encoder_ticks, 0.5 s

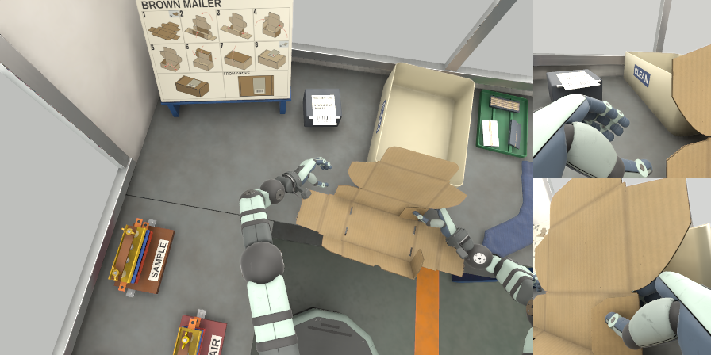R joints 87 16 -1 62 -75 20 7, 602 -104 866, 9 94 -32, 97 -1 24, 0, tips 17 38 101, 15 53 105, 4 47 103, -10 48 102. L joints 99 21 -2 55 -57 -1 19, 661 182 899, 5 -82 -57, -99 1 -10, 43, tips 13 -12 105, 18 -67 105, 4 -67 105, -10 -68 102. Torso joints 708. Base. Camera 304 302 1827, 32 6 -94, 17 -98 0
3043,2235,2035,2759,1200,2277,2122,0,17,38,101,15,53,105,4,47,103,-10,48,102,3170,2292,2027,2677,1398,2037,2267,43,13,-12,105,18,-67,105,4,-67,105,-10,-68,102,708,0,0,2048

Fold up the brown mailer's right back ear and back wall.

2961,2254,2086,2551,1177,2132,2216,0,7,57,90,17,31,95,4,45,102,-10,48,102,3017,2316,2142,2503,1366,1970,2383,40,13,-13,105,18,-66,105,4,-66,105,-10,-66,102,708,0,0,2048
